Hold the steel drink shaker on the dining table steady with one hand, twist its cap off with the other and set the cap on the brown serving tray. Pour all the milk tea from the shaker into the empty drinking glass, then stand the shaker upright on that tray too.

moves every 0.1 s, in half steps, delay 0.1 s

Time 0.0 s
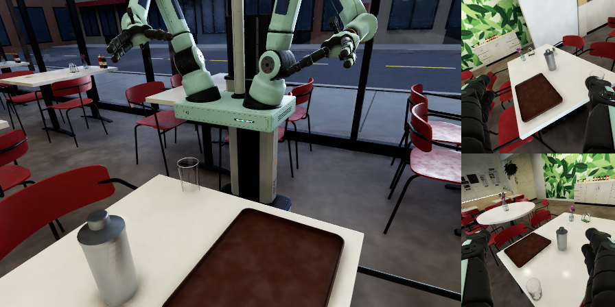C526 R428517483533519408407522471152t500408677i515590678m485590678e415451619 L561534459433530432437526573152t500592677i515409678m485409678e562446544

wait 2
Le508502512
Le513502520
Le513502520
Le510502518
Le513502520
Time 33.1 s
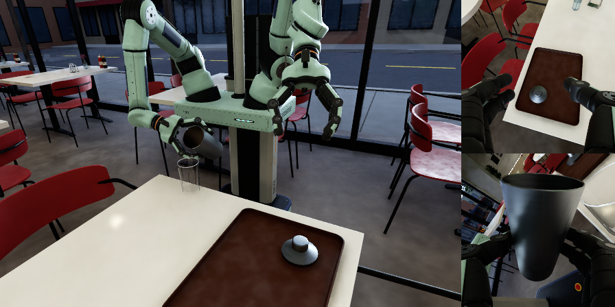C526 R469606488590533472457580458072t500452676i515548678m485547678e421496516 L538559398485571431402500521085t500555677i515448678m485447678e554451512

R498490492526502485500
R496490496520500489500
R498488498514500492500
R498490498512500494500
R500490498510500494500
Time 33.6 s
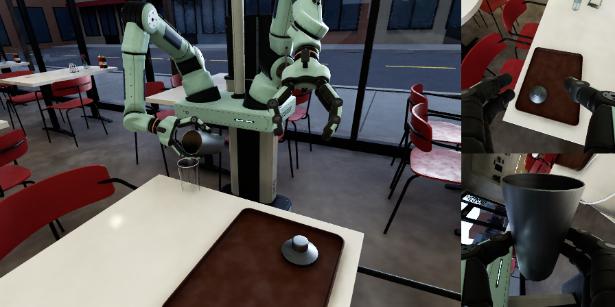C526 R469603486594528479467591476072t500452676i515548678m485547678e421497516 L538559398485571431402500521085t500555677i515448678m485447678e554451512

R500492498508500494500
R500492500508500496500
R498492500508500496500
R498492498508500496500
R498494498506500496500
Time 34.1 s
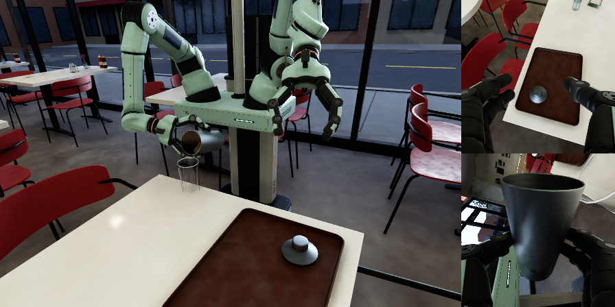C526 R469602486595526481470594482072t500452676i515548678m485547678e420498516 L538559398485571431402500521085t500555677i515448678m485447678e554451512

R500494498506500496500
R500492500508500496500
R500492500508500496500
R498494500506500496500
R498494498506500496500
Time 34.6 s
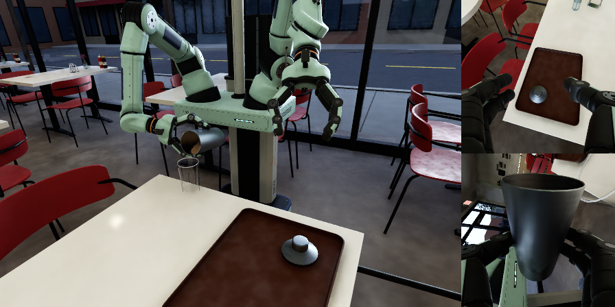C526 R469600486596524482474596488072t500452676i515548678m485547678e420498515 L538559398485571431402500521085t500555677i515448678m485447678e554451512

R498494498506500496500
R500494498508500496500
R500494498508500496500
R500494498506500496500
R498494498506500496500
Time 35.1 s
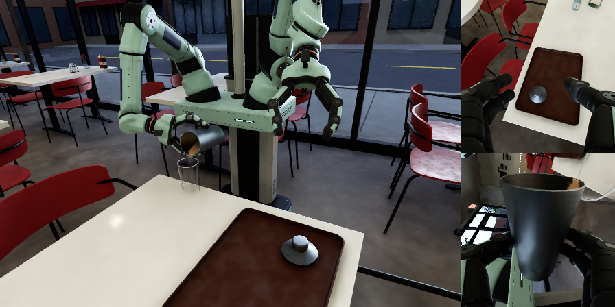C526 R468599485596522484477597494072t500452676i515548678m485547678e420499515 L538559398485571431402500521085t500555677i515448678m485447678e554451512

R498492498508500496500
R498492498508500496500e508500498
R500494500506500498500e508502496
R500494500506500496500
R498494498506500496500
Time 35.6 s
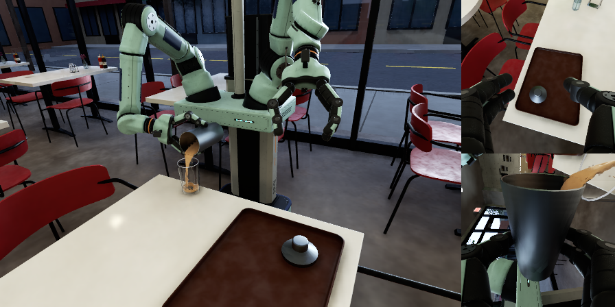C526 R468597485597520485480598500072t500452676i515548678m485547678e420499515 L539559397485571431402500521085t500555677i515448678m485447678e554451511

R498494496508500496500
R498492496508500496500
R498492498506500496500
R498494498506500496500
R498494498508500496500
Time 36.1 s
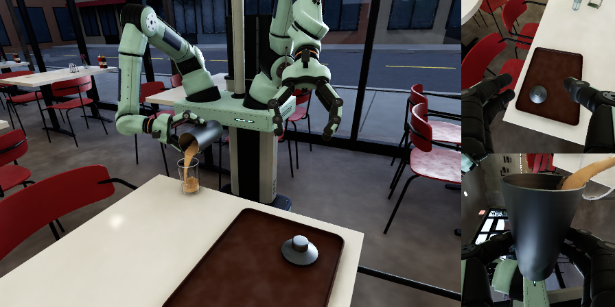C526 R468595484598517486484599506072t500452676i515548678m485547678e420500515 L538559398485571431402500521085t500555677i515448678m485447678e554451511

R500492498508500496500
R498490496510500496500
R498490494510500494500
R498490494512500494500
R496492494514500494500
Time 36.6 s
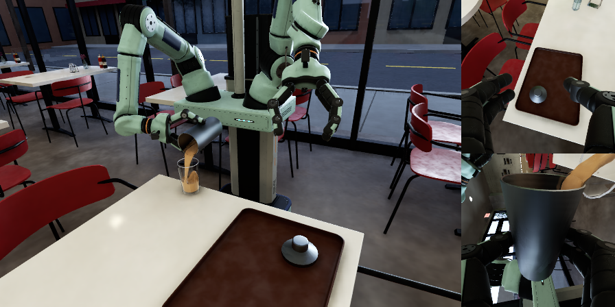C526 R467593483598514488488598515072t500452676i515548678m485547678e419500514 L538559398485571431402500521085t500555677i515448678m485447678e554451511

R496490492516500492500
R494488490518500490500
R494486488518500490500
R494486488520500489500
R494486486522502487500
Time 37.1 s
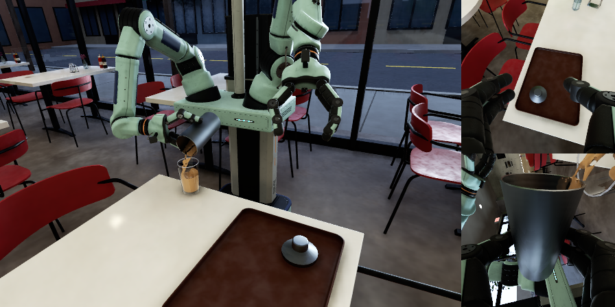C526 R466590480599507489496595530072t500452676i515548678m485546678e417503514 L538559398485571431402500521085t500555677i515448678m485447678e554451511

R492488486522502487500
R492490488518500490500
R496492490514500492500
R498494494508500496500
R498496498504500498500
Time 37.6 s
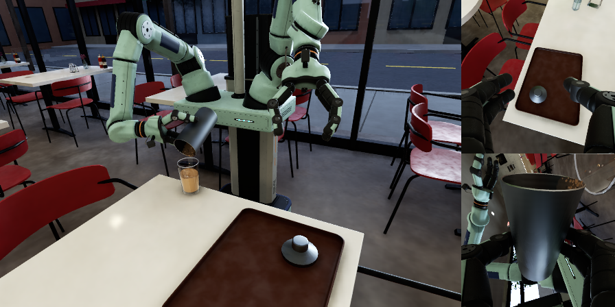C526 R464587477599500490505589546072t500452676i515548678m485546678e416506513 L538559398485571431402500521085t500555677i515448678m485447678e554451511

hold
hold
hold
hold
hold
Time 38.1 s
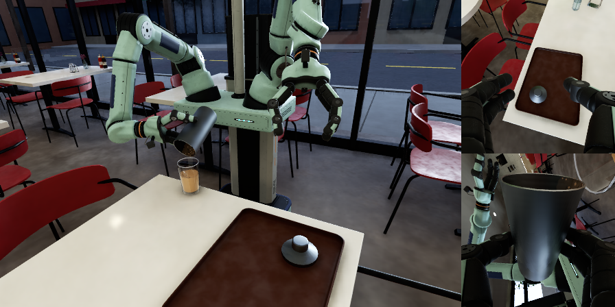C526 R464587477599500490505588546072t500452676i515548678m485546678e416506513 L538559398485571431402500521085t500555677i515448678m485447678e554451511

hold
hold
hold
hold
hold
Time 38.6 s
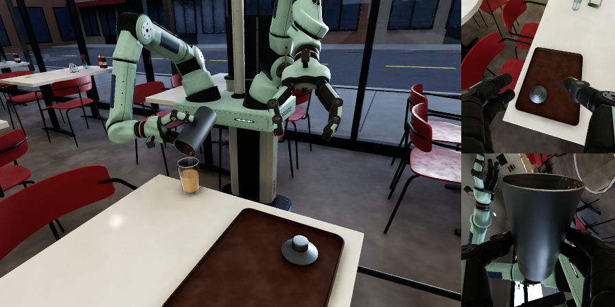C526 R464587477599500490505588546072t500452676i515548678m485546678e416506513 L538559398485571431402500521085t500555677i515448678m485447678e554451511

hold
hold
hold
hold
hold
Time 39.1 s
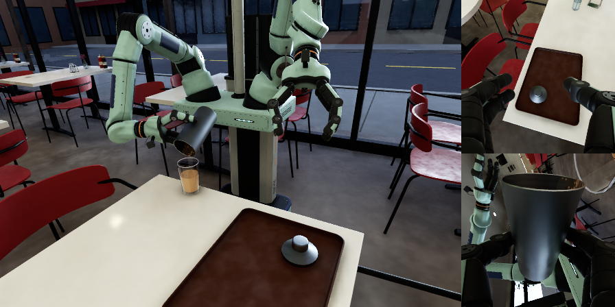C526 R464587477599500490505588546072t500452676i515548678m485546678e416506513 L538559398485571431402500521085t500555677i515448678m485447678e554451511

hold
hold
hold
hold
hold
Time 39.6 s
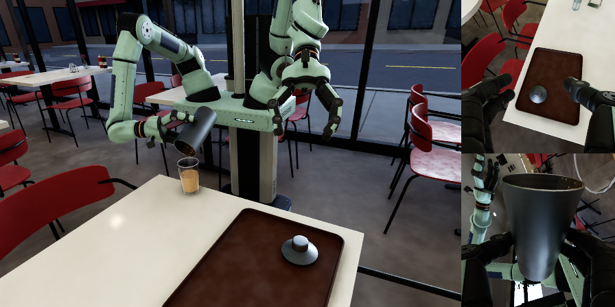C526 R464587477599500490505588546072t500452676i515548678m485546678e416506513 L538559398485571431402500521085t500555677i515448678m485447678e554451511

hold
hold
hold
hold
hold
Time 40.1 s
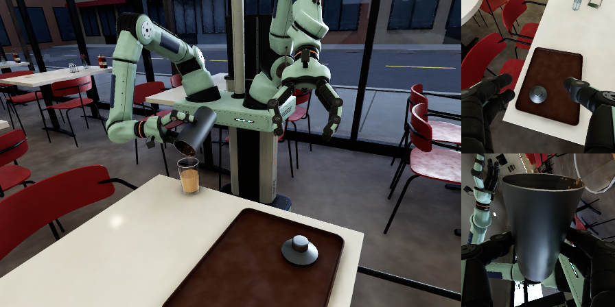C526 R464587477599500490505588546072t500452676i515548678m485546678e416506513 L538559398485571431402500521085t500555677i515448678m485447678e554451511

hold
hold
hold
hold
R502502502496500502500
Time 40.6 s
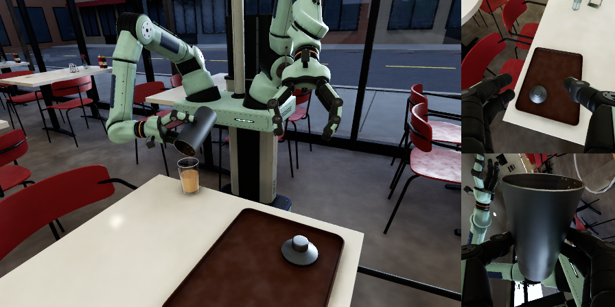C526 R464587477599500490505588546072t500452676i515548678m485546678e416506513 L538559398485571431402500521085t500555677i515448678m485447678e554451511

R504504506492500504500
R506504510486500508500e512490502
R506506514480500511500e514484504
R508508518472500515500
R511510520468500517500
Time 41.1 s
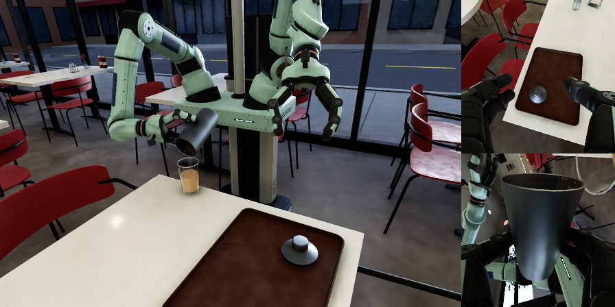C526 R466589480599506489497595532072t500452676i515548678m485547678e418502514 L538559398485571431402500521085t500555677i515448678m485447678e554451512

R511510522468500517500
R510508518468500517500
R514506512469500519500
R522500501469500519500
R546476483471504521500e563446518
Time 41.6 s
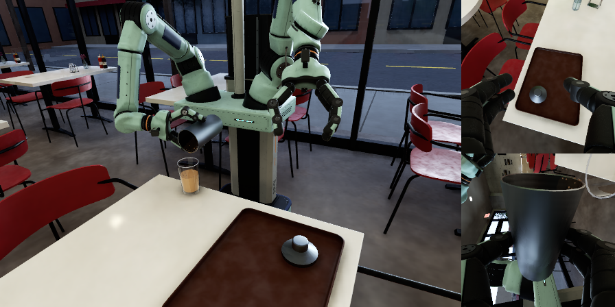C526 R469592483597518485483598506072t500452676i515548678m485547678e422495517 L538559398485571431402500521085t500555677i515448678m485447678e554451512

R569454464473508523500e593428527
R579446450475508523500e603428533
R572452436475508523500
R560468420475508523500
R548480409475510523500
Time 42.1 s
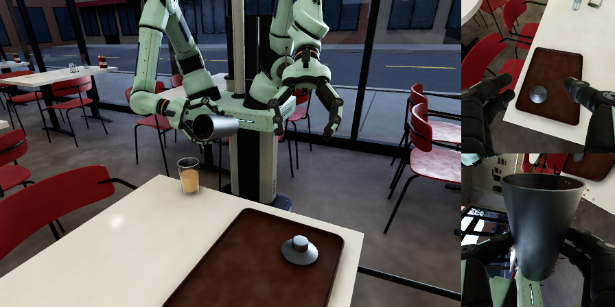C526 R486581470591532474463591483072t500452676i515548678m485546678e446480524 L539559398485571431402500521085t500555677i515448678m485447678e554451511

R533496403475510523500
R521506397473510523500e566516494
R513512396473510523500e564526488
R513514396473512523500t500525496m500480497
R513514396473512523500
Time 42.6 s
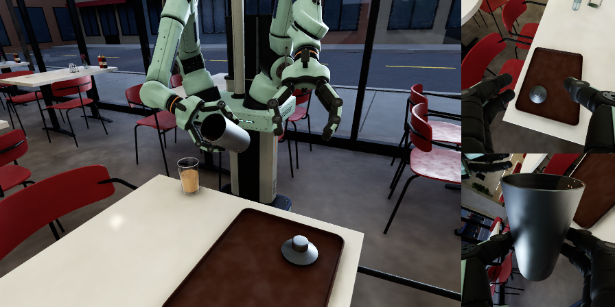C526 R493582443581542458443575466072t500452676i515548678m485546678e463484522 L538559398485571431402500521085t500555677i515448678m485447678e554451512

R513514396473512523500
R513516394473510523500
R511516394475512523500e552550483
R511516396473512523500e552556483
R515514398473512523500e545560481
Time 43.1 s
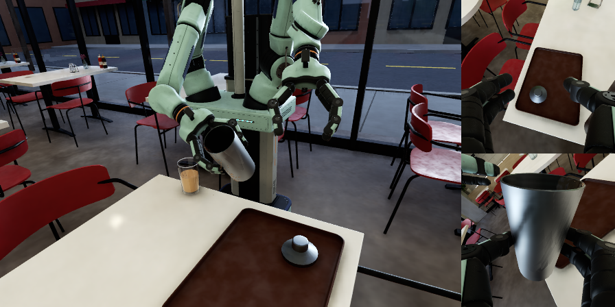C526 R496586415568545442427552456072t500452676i515548678m485547678e475497517 L538559397485571431402500521085t500555677i515448678m485447678e554451512

R513516396473512523500e539564481
R513518396473512523500
R511526398473510523500
R511534402473510523500
R510556418473512523500
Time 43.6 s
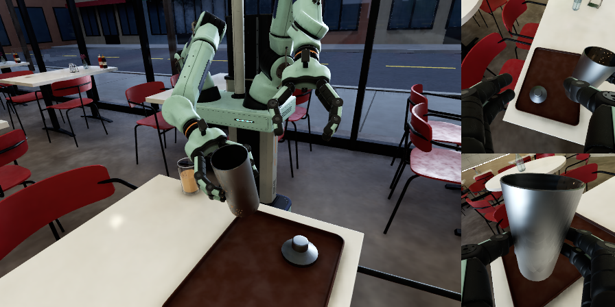C526 R500591387553542427415524452072t500452676i515548678m485547678e481517510 L539559398485571431402500521085t500555677i515448678m485447678e554451512

R506578436473512523500
R503588462476510519500e524604491
R500584484482508512500e524592497
R500566496488504506500
R500550500
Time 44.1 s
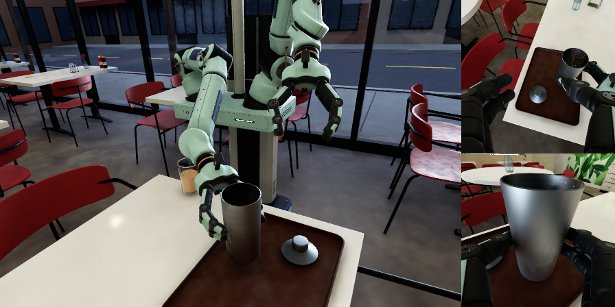C526 R501611375541535416410501456072t500452676i515548678m485547678e485541507 L538559398485571431402500521085t500555677i515448678m485447678e554451512

R498534500
R496524502
R498510500
hold
hold
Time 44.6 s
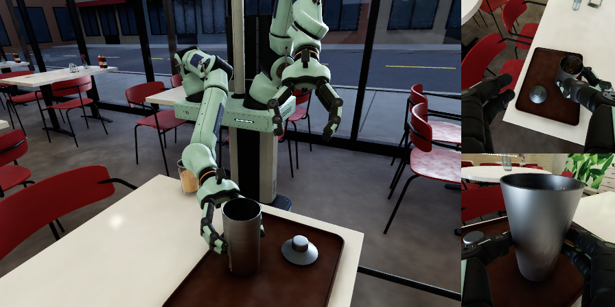C526 R501617374541534415410500456072t500452676i515548678m485547678e484545507 L538559398485571431402500521085t500555677i515448678m485447678e554451512

R500500502
Rt500519497i500484498m500485498
R500502500t500507500i500495500m500495500
R500504500t500499500i500501500m500501500
hold
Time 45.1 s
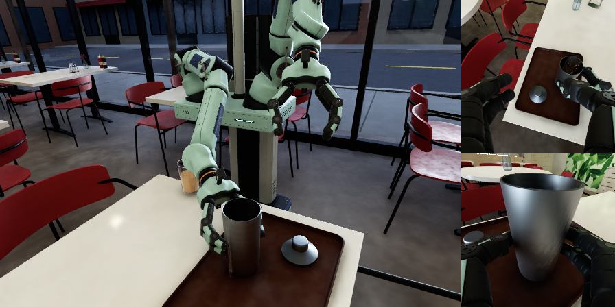C526 R501617374541534415410500456074t500451676i515548678m485547678e484545507 L538559398485571431402500521085t500555677i515448678m485447678e554451512

Rt500499500
Ri500501500m500501500
Rt500497500i500502500m500503500
Rt500493500i500507500m500507500
R500498502t500490500i500509500m500509500
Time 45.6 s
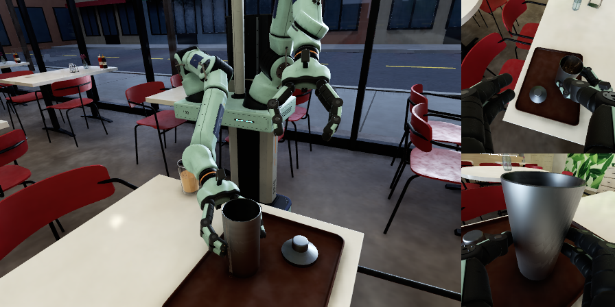C526 R501618375541534415410500456080t500448676i515551678m485550678e484546507 L538559398485571431402500521085t500555677i515448678m485447678e554451512

R496496508t500489500i500511500m500511500
R492492516t500490500i500511500m500511500
R485484530t500490500i500511500m500511500
R477476545t500489500i500511500m500511500
R472462559t500491500m500508500
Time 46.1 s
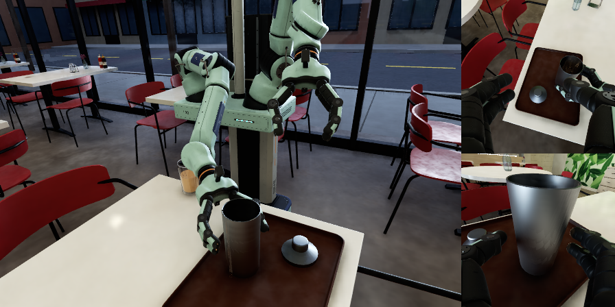C526 R498616380541534415410500457112t500432677i515567679m485566678e488539509 L538559397485571431402500521085t500555677i515448678m485447678e554451512

R466452565e537434527
R468440565t500498500
R472432559
R473428551
R477432545
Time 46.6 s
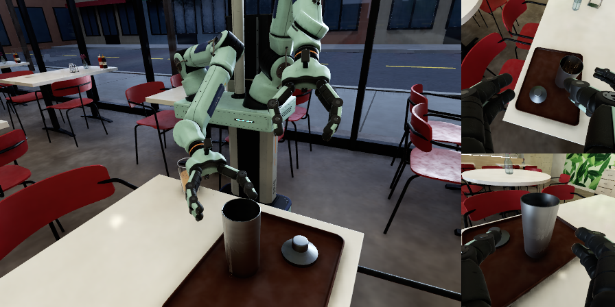C526 R490601396540534415410500457124t500425677i515573679m485572679e496519516 L538559398485571431402500521085t500555677i515448678m485447678e554451511

R483442536
R487454526e507460520
R490468516
R494482510
R498490504
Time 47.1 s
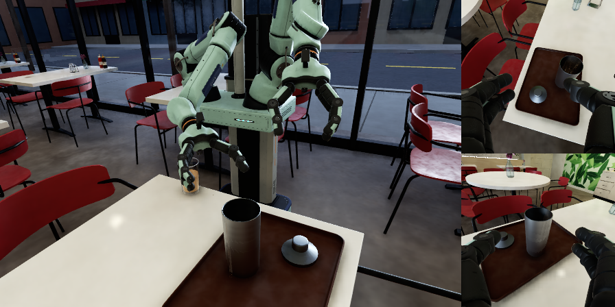C526 R487589404541534415410500457125t500425677i515573679m485572679e497510521 L539559398485571431402500521085t500555677i515448678m485447678e554451511

hold
hold
hold
hold
hold
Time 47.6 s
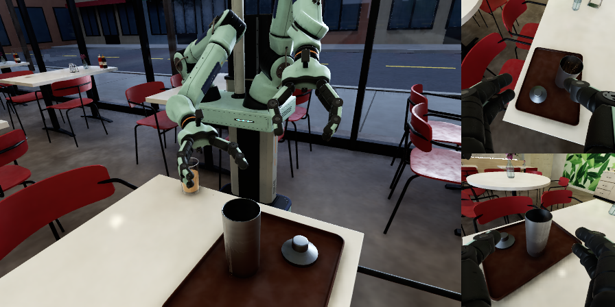C526 R487588404541534415410500456125t500425677i515573679m485572679e497509521 L538559398485571431402500521085t500555677i515448678m485447678e554451511

hold
hold
hold
hold
hold
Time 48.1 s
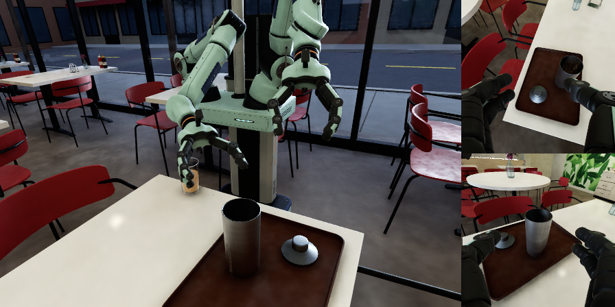C526 R487588404541534415410500456125t500425677i515573679m485572679e497509521 L538559398485571431402500521085t500555677i515448678m485447678e554451511

hold
hold
hold
hold
hold
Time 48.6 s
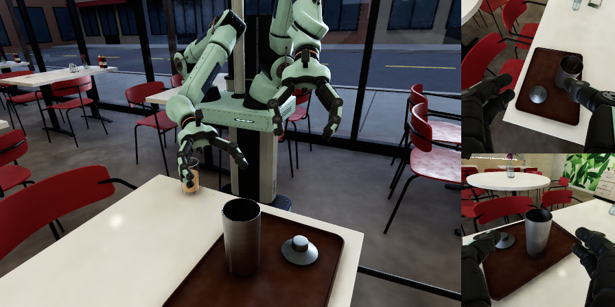C526 R487588404541534415410500456125t500425677i515573679m485572679e497509521 L538559398485571431402500521085t500555677i515448678m485447678e554451511

done
